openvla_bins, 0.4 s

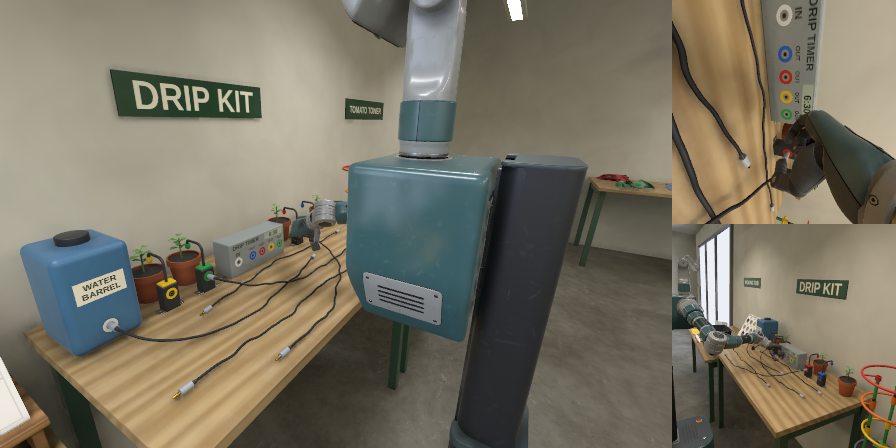R -109 61 1173, 15 44 88, -98 -6 20, 14, tips 17 26 106, 17 68 108, 7 43 74, -10 40 66, -21 39 59. Base. Camera 513, 2 -95 -31

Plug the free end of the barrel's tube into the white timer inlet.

142 122 148 127 140 132 38 128 128 128 128 128 128 128 128 128 128 128 128 128 128 128 128 128 128
